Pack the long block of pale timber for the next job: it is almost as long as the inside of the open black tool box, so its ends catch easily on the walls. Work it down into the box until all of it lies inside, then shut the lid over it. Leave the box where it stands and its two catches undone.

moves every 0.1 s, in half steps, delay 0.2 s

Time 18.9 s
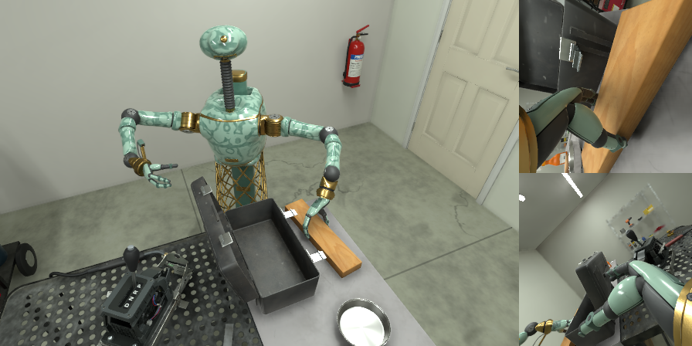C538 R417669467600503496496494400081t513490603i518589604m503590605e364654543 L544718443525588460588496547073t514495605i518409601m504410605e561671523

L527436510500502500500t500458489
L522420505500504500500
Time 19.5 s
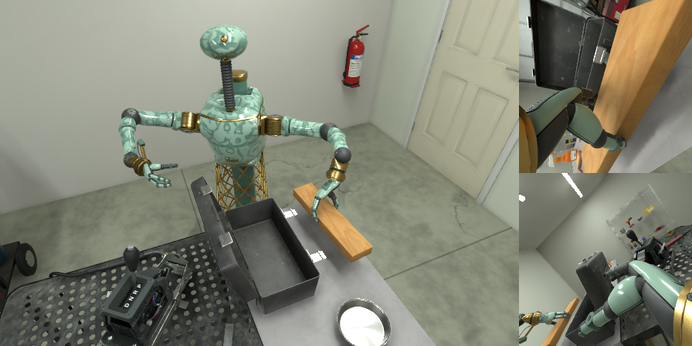C538 R417669467600503496496494400081t513490603i518589604m503590605e364654543 L549697444523588459590497544073t513495605i517409601m503410605e561668524

L420456467498504500500t502459490i500517504m500519501
L414474466498504500500
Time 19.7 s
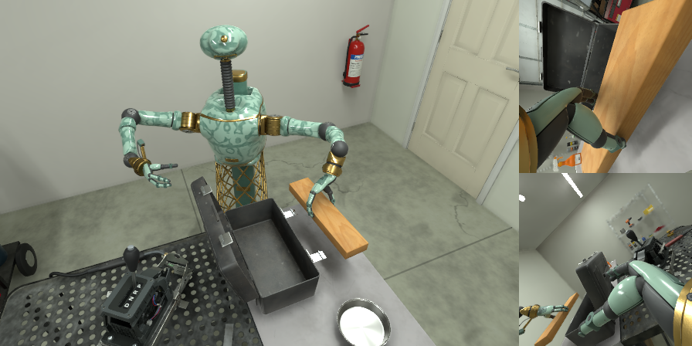C538 R417669467600503496496494400081t513490603i518589604m503590605e364654543 L543690440522588459591497542073t513495605i517409601m503410605e559665519

L411482468498504500500
L411488468498504500500
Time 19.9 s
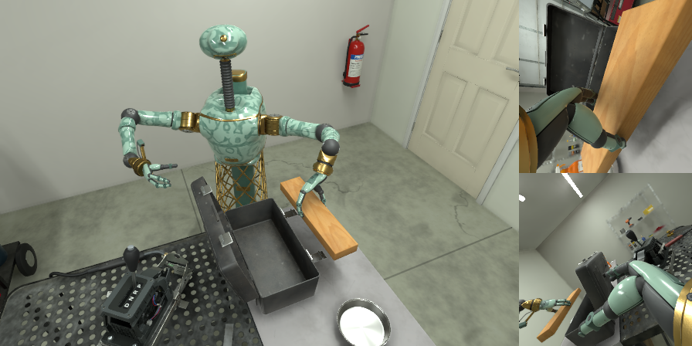C538 R417669467600503496496494400081t513490603i518589604m503590605e364654543 L534686436522588458591496541073t513495605i517409601m503410605e555663514

L410492466498504500500
L410494466500504502500
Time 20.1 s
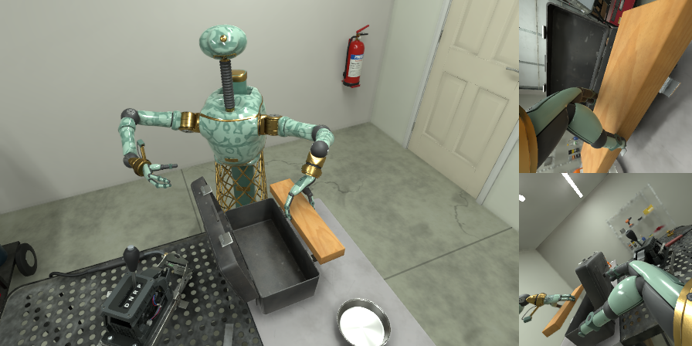C538 R417669467600503496496494400081t513490603i518589604m503590605e364654543 L524685432522588458592496539073t513494605i517408601m504409605e551661509

L413498468
L419500471498504500500
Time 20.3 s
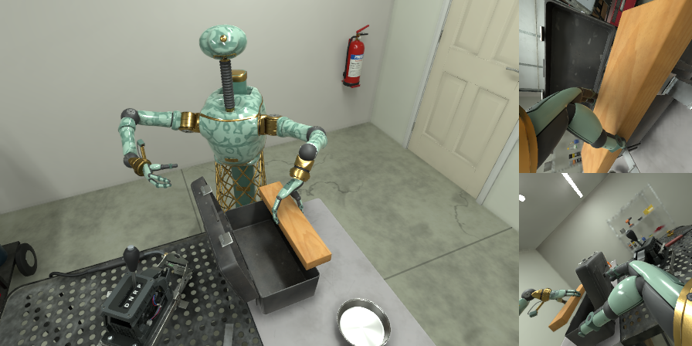C538 R417669467600503496496494400081t513490603i518589604m503590605e364654543 L514684428521588458592496538073t513495605i517408601m504410605e545659504

L432498477
L448498485
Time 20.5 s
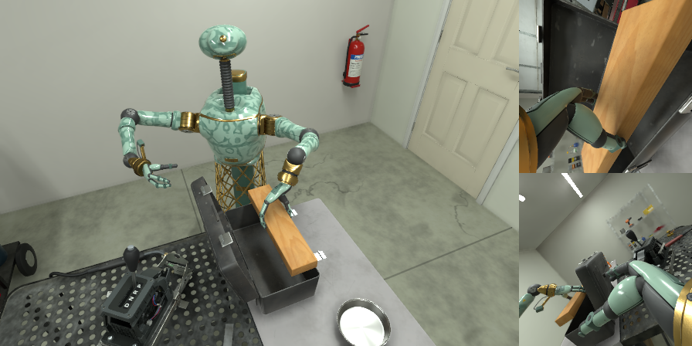C538 R417669467600503496496494400081t513490603i518589604m503590605e364654543 L505684424520589458593496537073t513495605i517409601m504410605e538658499

L467498492
L482498498
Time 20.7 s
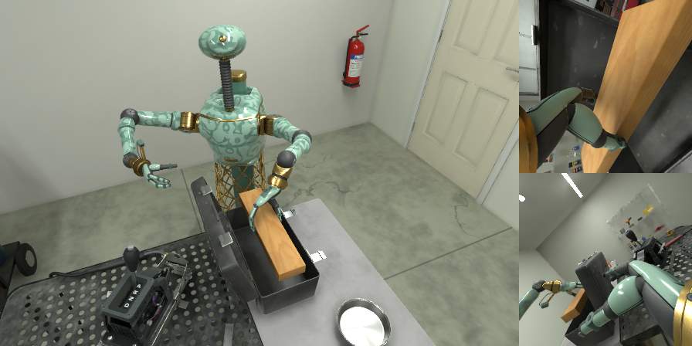C538 R417669467600503496496494400081t513490603i518589604m503590605e364654543 L497684421520588458593496536073t513494605i517408601m504409605e531657496

L492498503
L499498506498502502500
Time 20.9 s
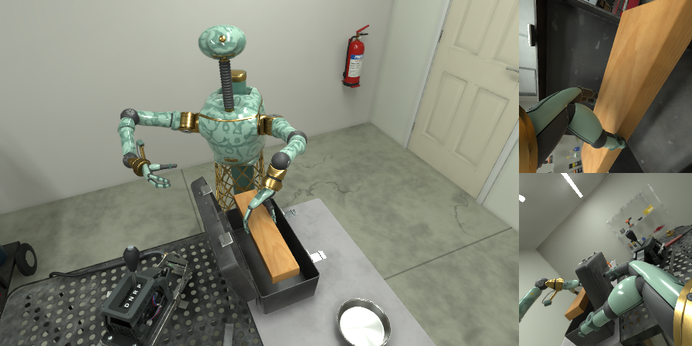C538 R417669467600503496496494400081t513490603i518589604m503590605e364654543 L494684419520588458593496536073t513494605i517408601m504409605e527657494

hold
hold
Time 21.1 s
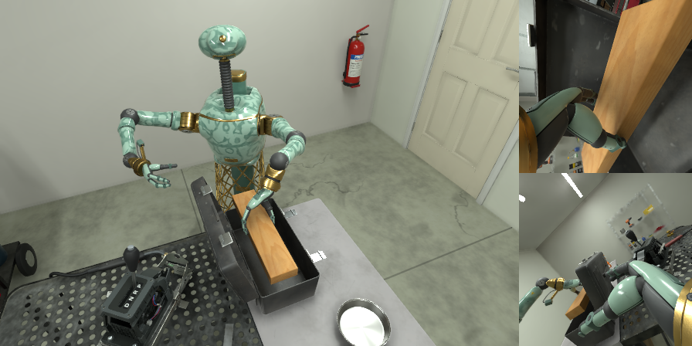C538 R417669467600503496496494400081t513490603i518589604m503590605e364654543 L493684419520588457593496536073t513495605i517408601m504410605e526657494

hold
hold
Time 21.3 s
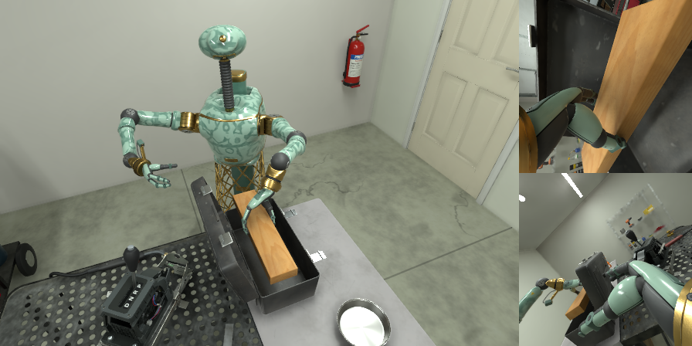C538 R417669467600503496496494400081t513490603i518589604m503590605e364654543 L494684419519588457593497535073t513495605i517408601m504410605e526657494

hold
L503498508
hold
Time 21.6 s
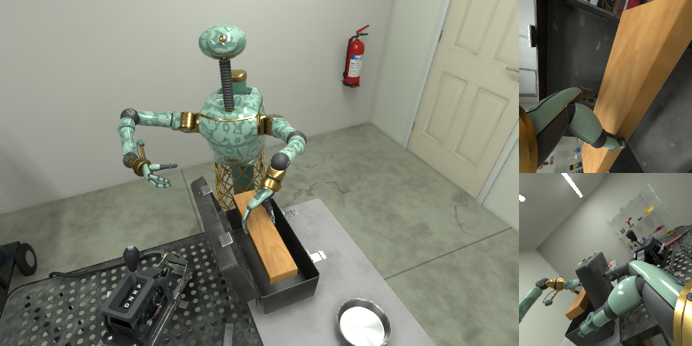C538 R417669467600503496496494400081t513490603i518589604m503590605e364654543 L494684419519588457593497535073t513494605i517408601m504409605e526657494

hold
Lt503459490i500516504m500520501
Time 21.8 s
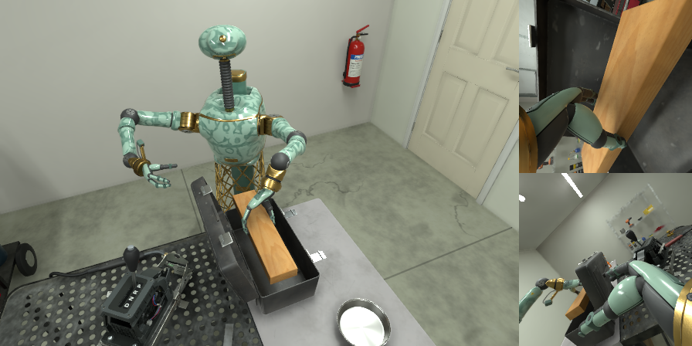C538 R417669467600503496496494400081t513490603i518589604m503590605e364654543 L494684419519588457593497535073t513494605i517408601m504409605e527657494

hold
L499504506
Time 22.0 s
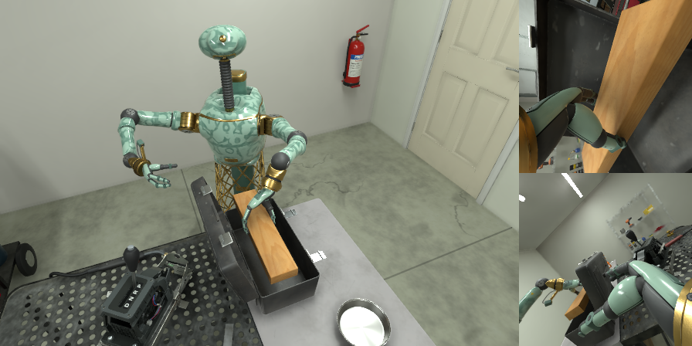C538 R417669467600503496496494400081t513490603i518589604m503590605e364654543 L494684419519588457593497535073t513495605i517408601m504410605e527657494

L499514506498498500500
L499526506498498498500
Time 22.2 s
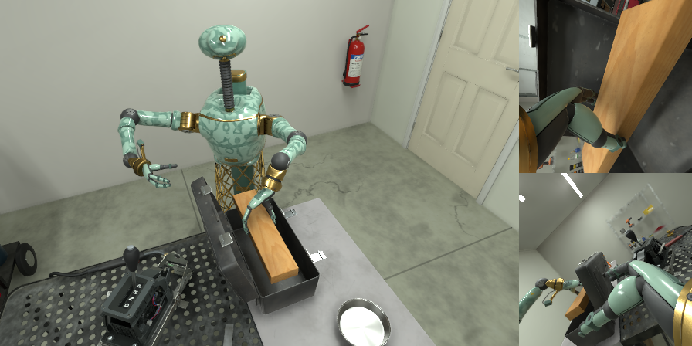C538 R417669467600503496496494400081t513490603i518589604m503590605e364654543 L494684419519588457593497535073t514495605i518408601m504410605e527657494

L499538506
L499548506498500498500
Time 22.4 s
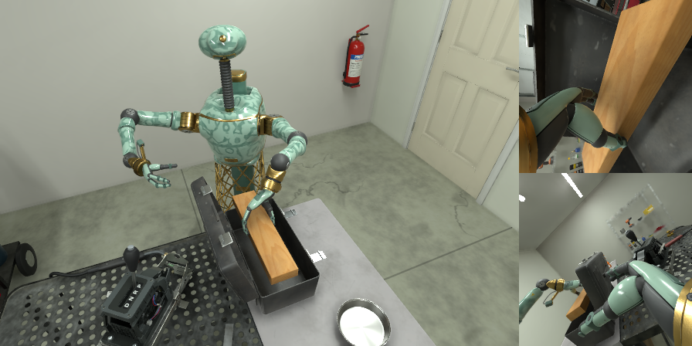C538 R417669467600503496496494400081t513490603i518589604m503590605e364654543 L494686419520588457593497536073t514494605i518408601m504410605e527658494

L499552504499500496500
L497554506501500494500t500459489i500516503
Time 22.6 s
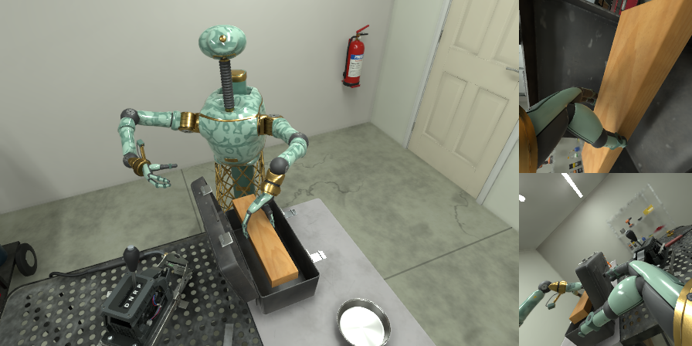C538 R417669467600503496496494400081t513490603i518589604m503590605e364654543 L494690419521588457593496536073t515494605i518408601m504410605e528660494

L497556506503500494500
L497556506503500496500
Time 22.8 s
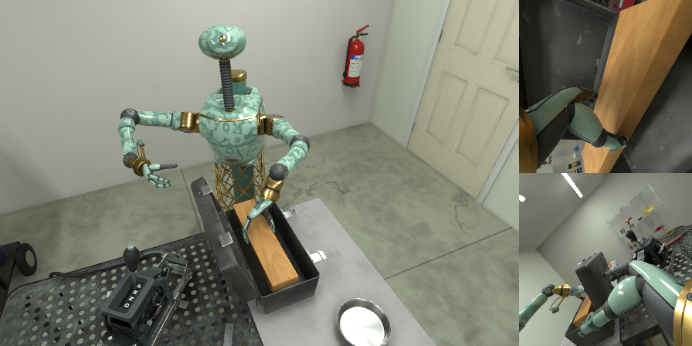C538 R417669467600503496496494400081t513490603i518589604m503590605e364654543 L494696419522587456593495536073t515495605i518408601m504410605e529662494

L497558506501500496500
L499552506501500496500
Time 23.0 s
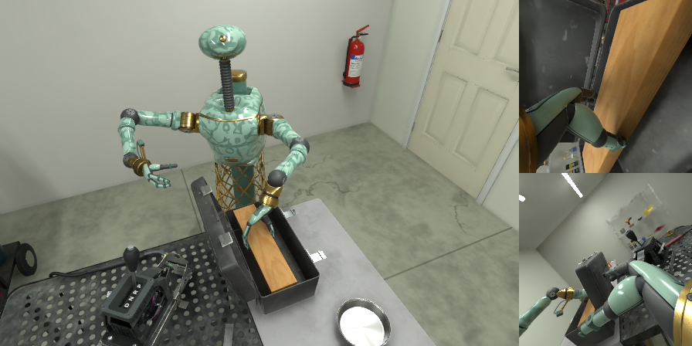C538 R417669467600503496496494400081t513490603i518589604m503590605e364654543 L493701419524587457593493536072t514494605i518409601m504410605e529664493

L501540506
L501528506
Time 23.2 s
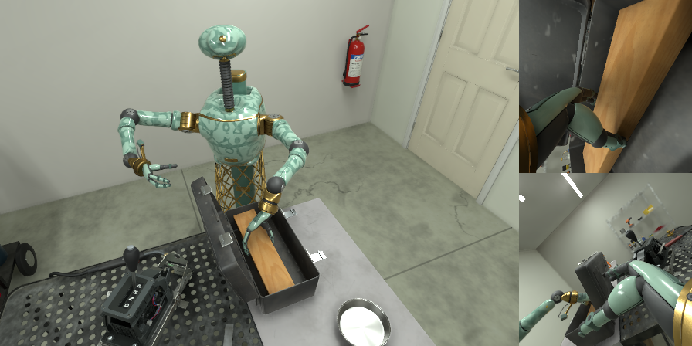C538 R417669467600503496496494400081t513490603i518589604m503590605e364654543 L493710419526587458593490536072t514494605i518408601m504409605e529667493

L499518506
L501510506
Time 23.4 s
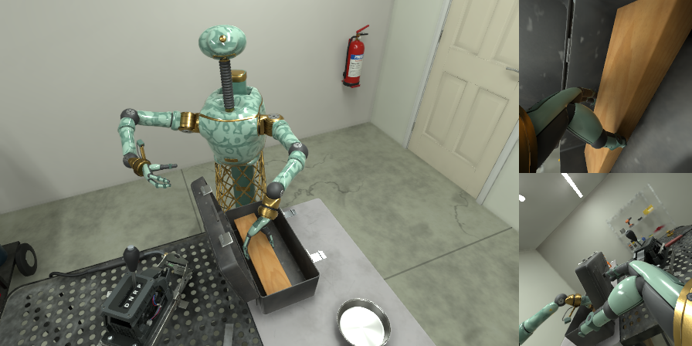C538 R417669467600503496496494400081t513490603i518589604m503590605e364654543 L493715419526587459593489536072t514494605i517408600m504409605e528669493

L501502506
hold
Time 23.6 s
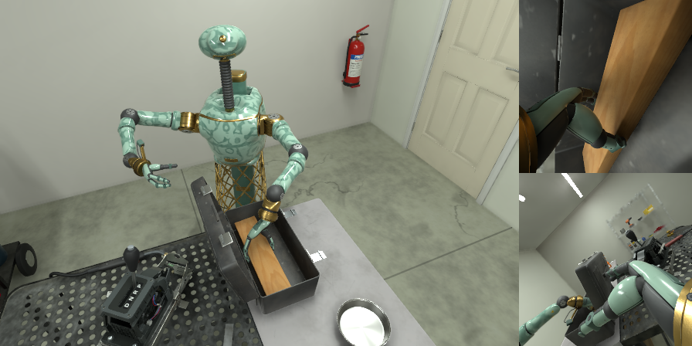C538 R417669467600503496496494400081t513490603i518589604m503590605e364654543 L493717419526587458593489536072t513494605i518408601m504409605e528670493

hold
L499500504t501469494i500511503m500516501
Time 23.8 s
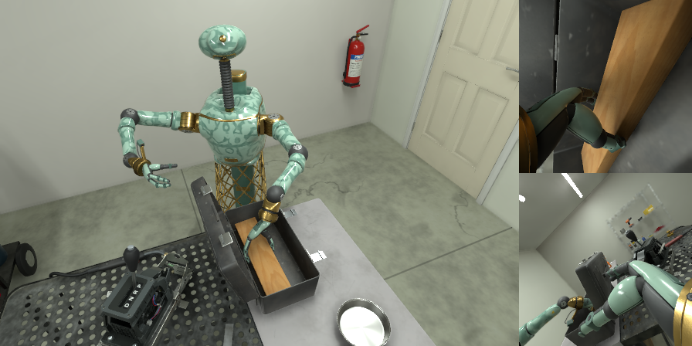C538 R417669467600503496496494400081t513490603i518589604m503590605e364654543 L493718419526587458593490536072t513494605i518408601m504409605e528671493

Lt500489500i500504502m500505501
Lt500501500i500499500m500499500
Lt500502500i500498499m500498499
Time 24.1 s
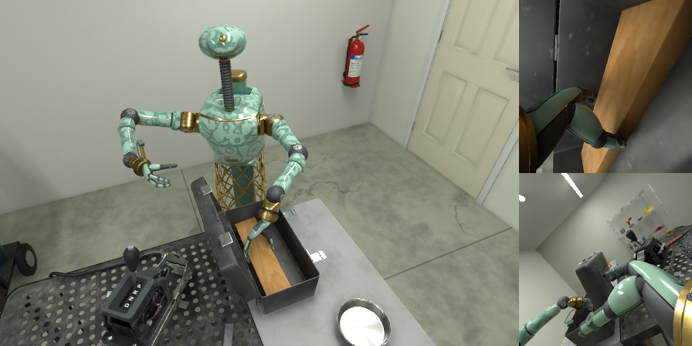C538 R417669467600503496496494400081t513490603i518589604m503590605e364654543 L493718419526587458593490536073t513494605i518408600m504409605e528671492

Lt499502500i500497498m500497498
Lt499503500i500496497m500496497
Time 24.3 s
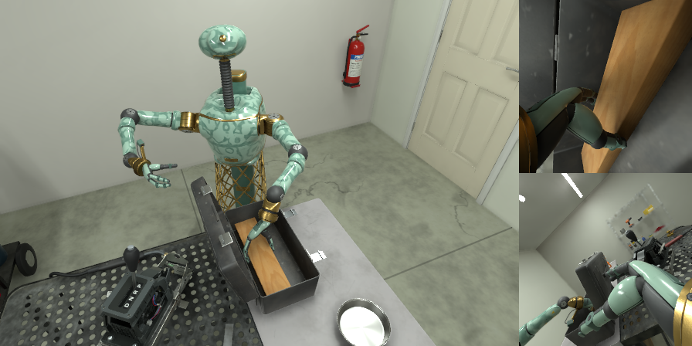C538 R417669467600503496496494400081t513490603i518589604m503590605e364654543 L493718419526587458593490536075t513496605i517407600m504408605e528671492

Lt500515497i500489493m500494496
Lt500517496i500491495m500498498
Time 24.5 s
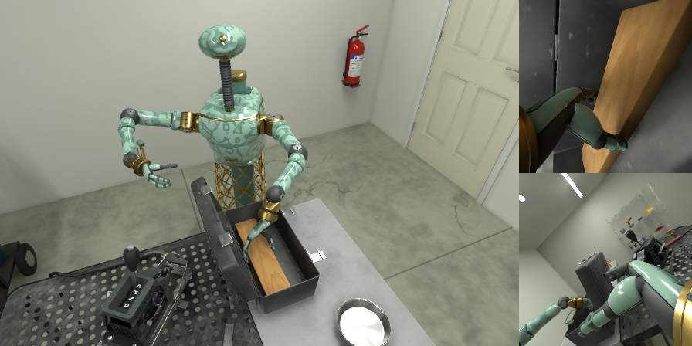C538 R417669467600503496496494400081t513490603i518589604m503590605e364654543 L493718419526587458593490536079t513498605i517406599m504407604e528671492

Li500495498m500502501
Lt500506498i500501502
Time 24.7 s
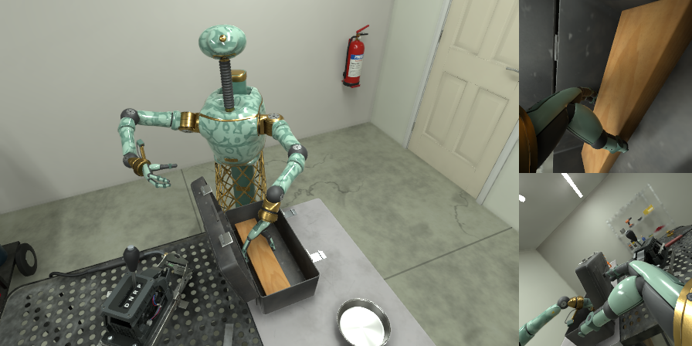C538 R417669467600503496496494400081t513490603i518589604m503590605e364654543 L493718419526587458593490536080t513502605i518401597m504404602e528671492

Li500504503
Li500505504
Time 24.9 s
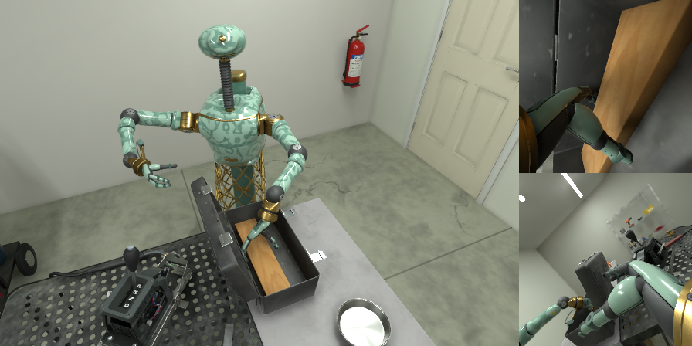C538 R417669467600503496496494400081t513490603i518589604m503590605e364654543 L493718419526587458593489536080t513513602i518396594m504403602e528671492

Li500506504
Li500506504
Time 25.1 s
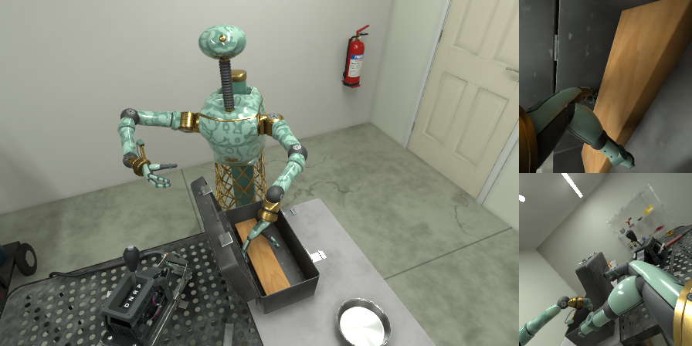C538 R417669467600503496496494400081t513490603i518589604m503590605e364654543 L493718419526587458593489536080t513515601i517398596m504405603e528671492

Li500506504
L501490506
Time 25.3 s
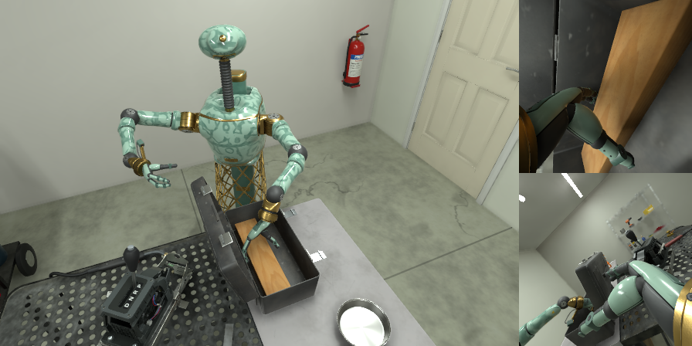C538 R417669467600503496496494400081t513490603i518589604m503590605e364654543 L493718419526587458593489536080t513515601i517401598m504405603e528671492

L501476506
L501456506
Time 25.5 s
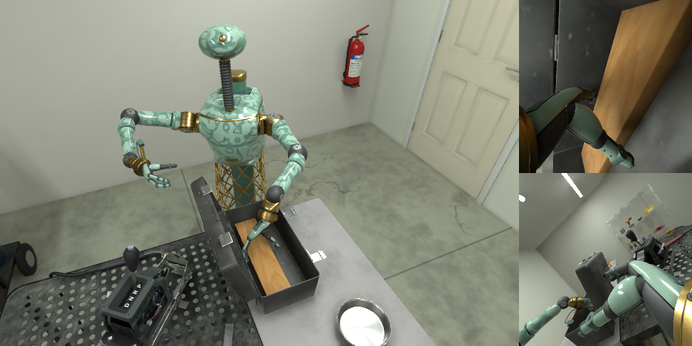C538 R417669467600503496496494400081t513490603i518589604m503590605e364654543 L493718419526587458593490536080t513515601i517404600m504405603e528671492

L501438508
L494420517498500502500
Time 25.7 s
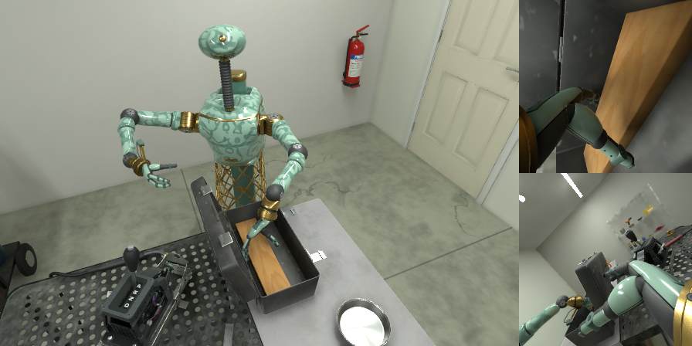C538 R417669467600503496496494400081t513490603i518589604m503590605e364654543 L493715419526587458593489536080t513515601i517406602m504405603e528670493

L488410531497498504500
L485408538497498504500
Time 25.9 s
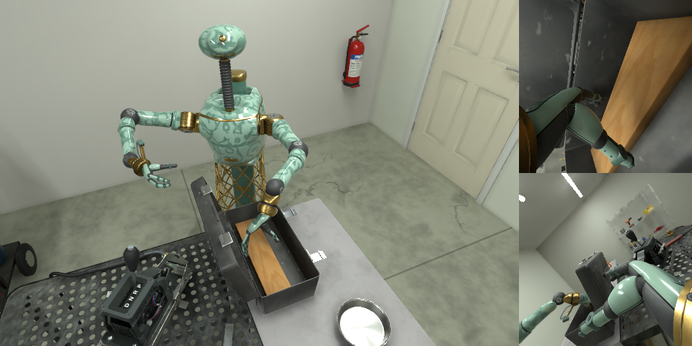C538 R417669467600503496496494400081t513490603i518589604m503590605e364654543 L493709419526587458593489536080t513515601i517407602m504405603e528666493

L482410542496498503500e507466511
L480412546495496505500
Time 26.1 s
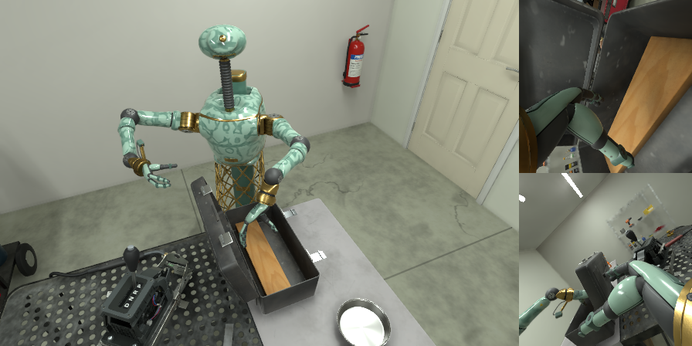C538 R417669467600503496496494400081t513490603i518589604m503590605e364654543 L491699422525587457592491537080t513515601i517407602m504405603e530661494

L480414546497496506500
L478414545497498506500
